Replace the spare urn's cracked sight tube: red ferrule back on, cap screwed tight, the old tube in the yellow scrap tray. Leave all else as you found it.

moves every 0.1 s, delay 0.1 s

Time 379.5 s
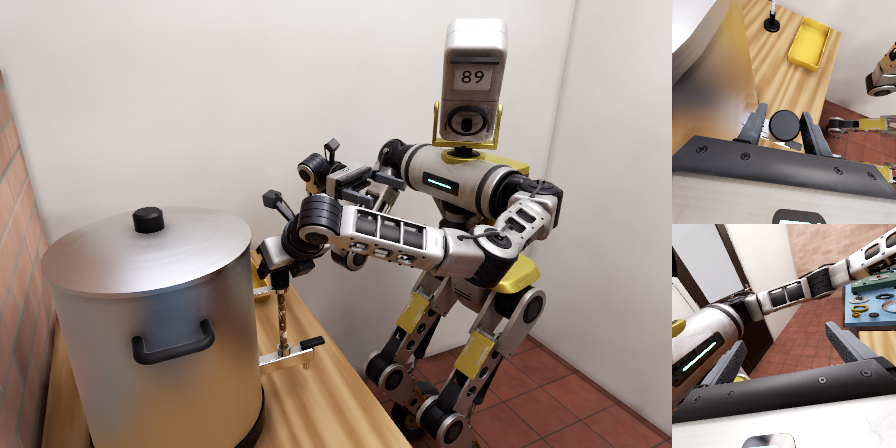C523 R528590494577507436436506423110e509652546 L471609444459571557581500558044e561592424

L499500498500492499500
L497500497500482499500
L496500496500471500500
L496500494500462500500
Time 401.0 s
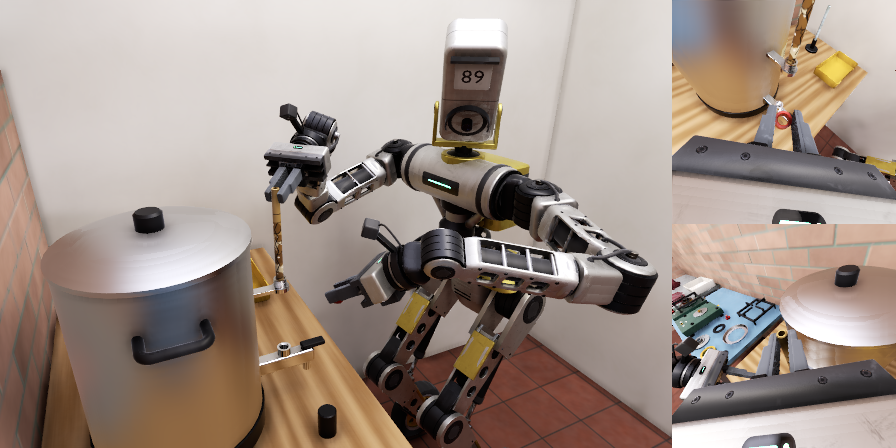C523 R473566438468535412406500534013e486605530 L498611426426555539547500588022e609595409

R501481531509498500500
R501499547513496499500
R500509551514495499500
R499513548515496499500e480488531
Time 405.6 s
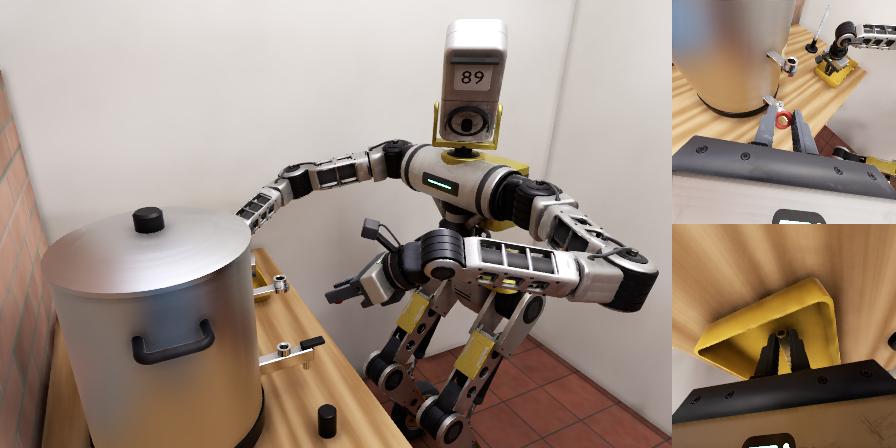C523 R431674529492594533403500477027e471609572 L498611426426555539547500588022e609595409

hold
R500490500
R500472500
R498462499499503502500
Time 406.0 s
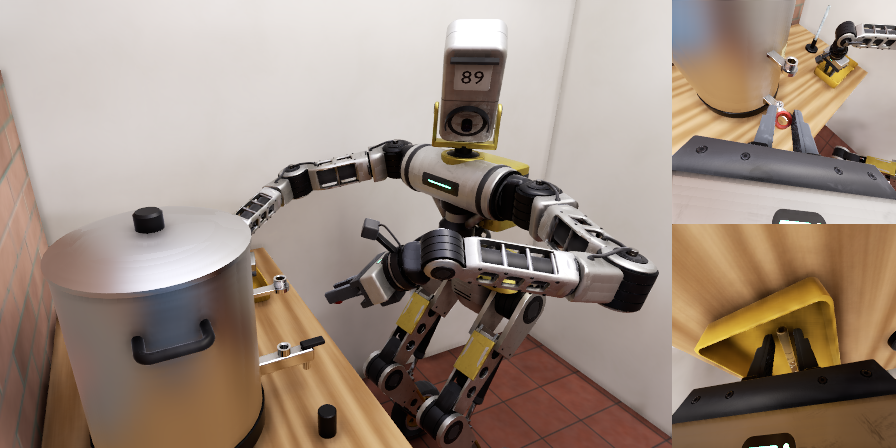C523 R431669529492594533403500477027e470606573 L498611426426555540547500588022e609595409

R496463499497507504500
R494467498494512506500
R490467498490518510500
R488468497489521512500
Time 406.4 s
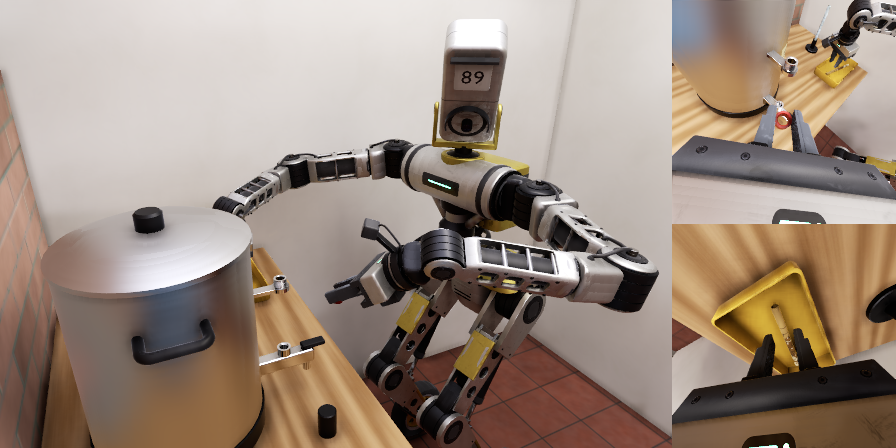C523 R429653528488596526401489495027e469600577 L498611426426555540547500588022e609595409

R487471497489522513500
R487474497489521512500
R487475497488521512500
R487475497488521512500
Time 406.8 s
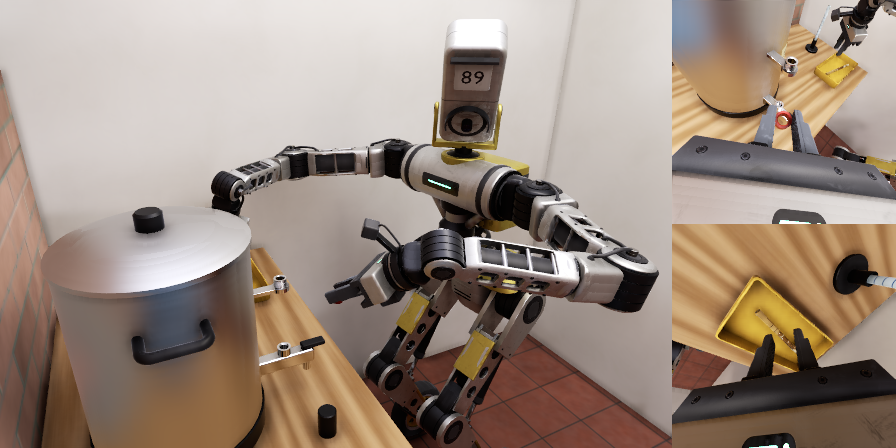C523 R424643527478596517406475525027e469597582 L498611426426555540547500588022e609595409

R487475498489521513500
R486475498489521513500
R484478498489521512500
R483480499489521512500
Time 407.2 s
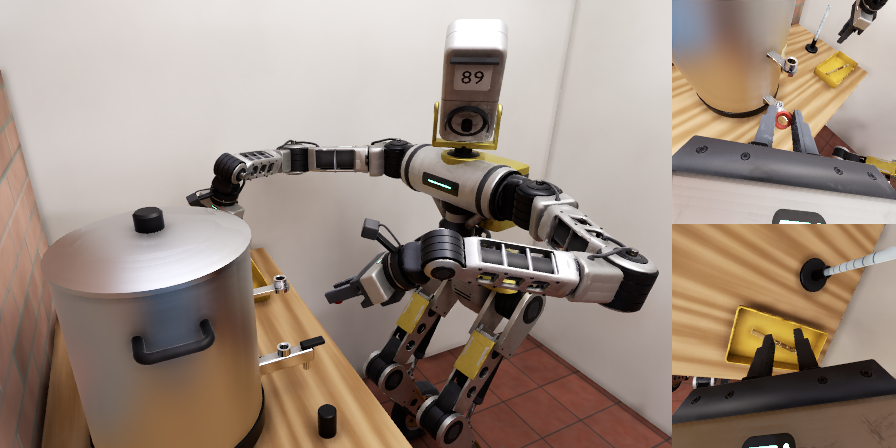C523 R418632526464593509425466557027e470594584 L498611426426555540547500588022e609595409

R482481500489521512500
R481483501489521512504
R481486501489520512500
R480488501489520512505
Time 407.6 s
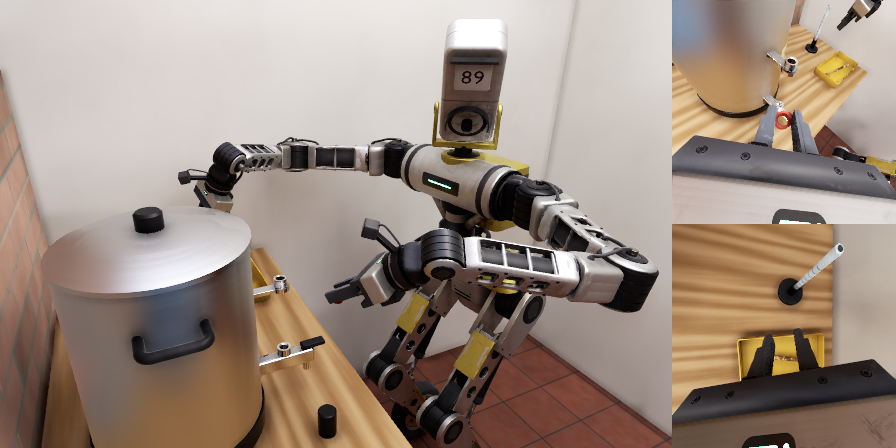C523 R410624526451587508453466582031e470593584 L498611426426555539547500588022e609595409

R479489501489520512500
R478491502489520512503
R477493502490520512500
R476494503490520512503
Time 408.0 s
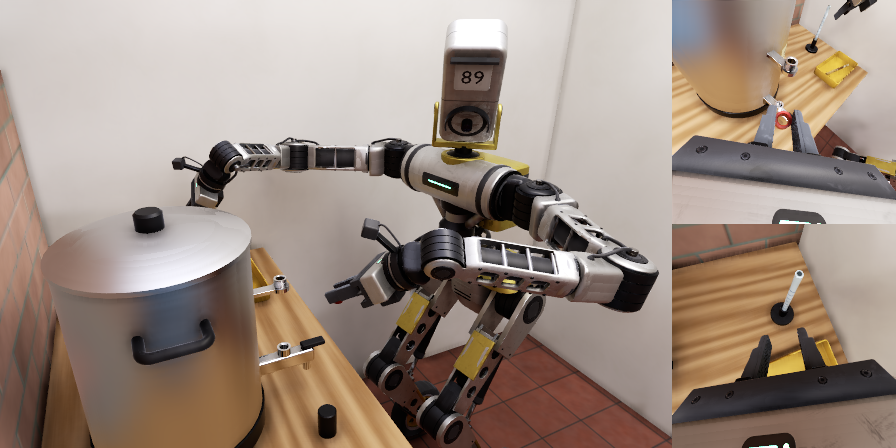C523 R400619527438578512490477597037e469593581 L498611426426555539547500588022e609595409

R476494503489520512500
R477494503489519511500
R480495503491517510500
R484496502493514509503
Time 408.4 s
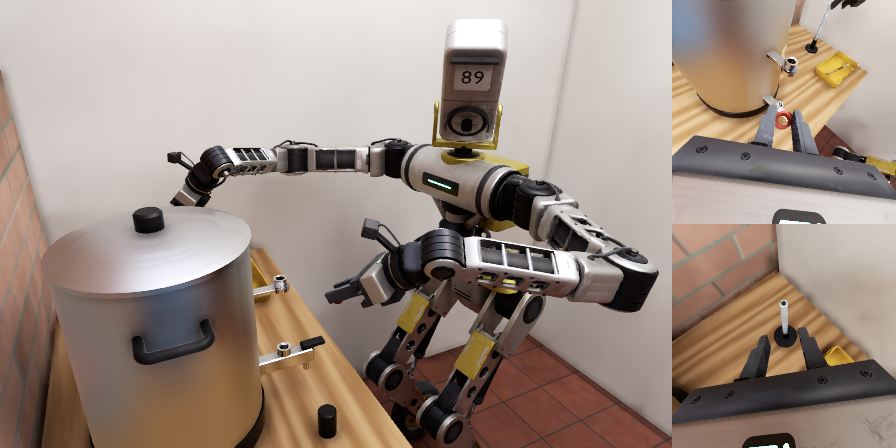C523 R390617528430569519520493598040e469594575 L498611426426555539547500588022e609594409

R489497502495510506500
R493498501497506504500
hold
R499500500
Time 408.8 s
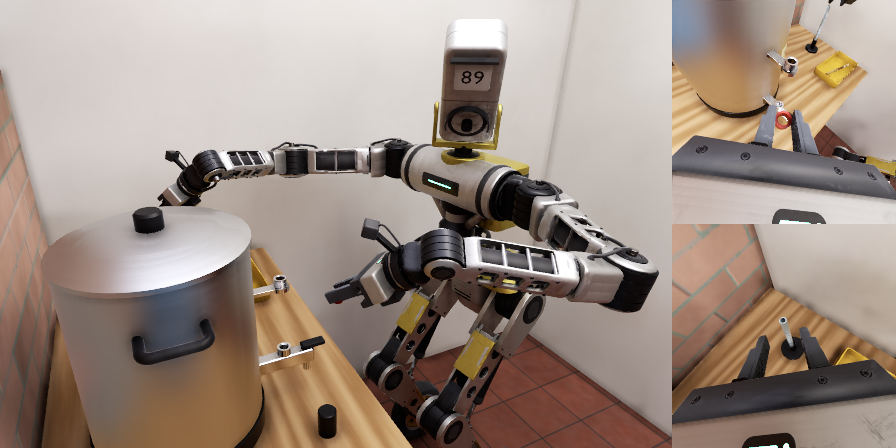C523 R386616528428566523530500595043e469594572 L498611426426555539547500588022e609594409

R500500501500500500500
hold
hold
hold
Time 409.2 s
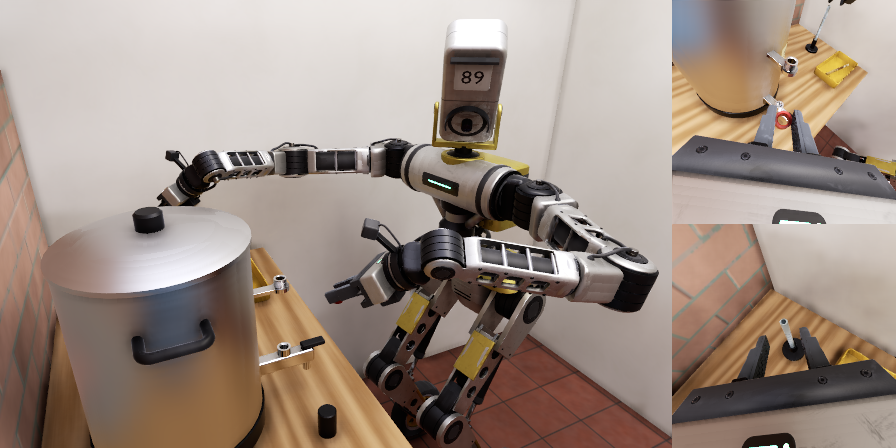C523 R386616529428566523530500595043e469594572 L498611426426555539547500588022e609595409

R491508503500500500495
R483516506500500500490
R479519506
R480517506500500500496
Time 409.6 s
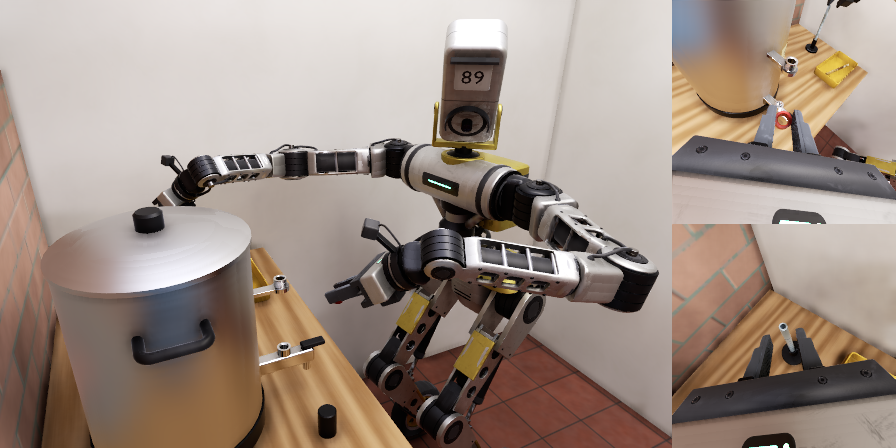C523 R379622531428566523530500595029e469596570 L498611426426555539547500588022e609595409

R483516505
R486514504
R490509503
R494504502
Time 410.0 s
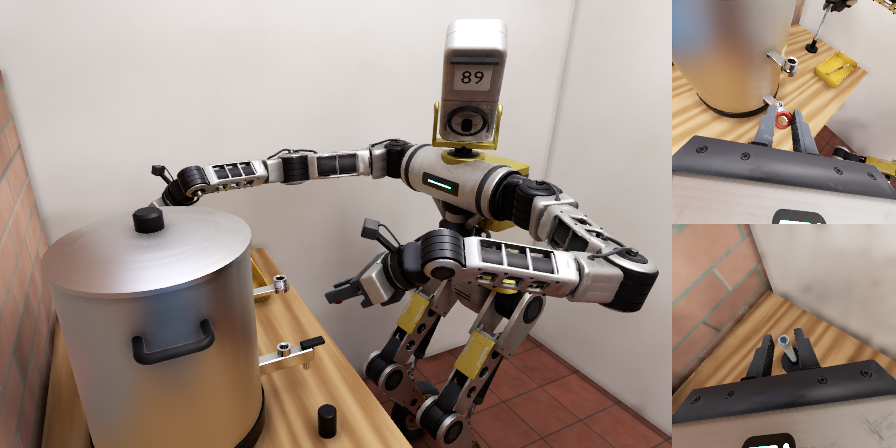C523 R374628533428566523530500595029e470597565 L498611426426555539547500588022e609594409

hold
hold
R500500499500500500480
hold
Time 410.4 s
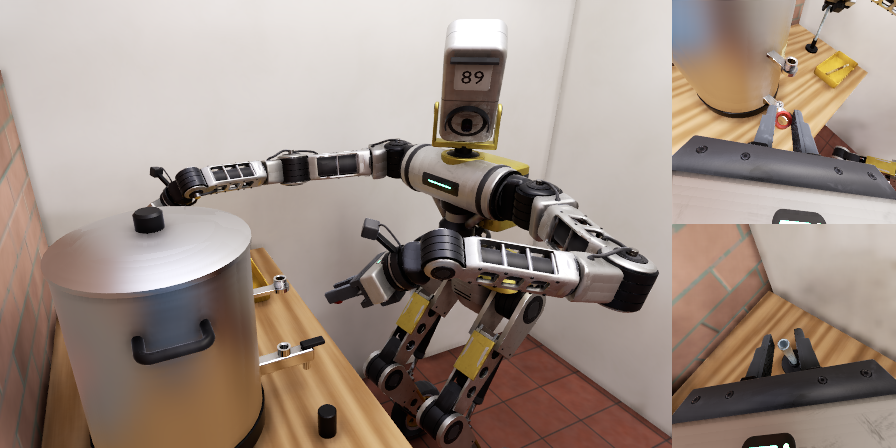C523 R374628533428566523530500595027e470597564 L498611426426555539547500588022e609595409

R500500500
hold
hold
R500500500500500500496
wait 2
R500485500
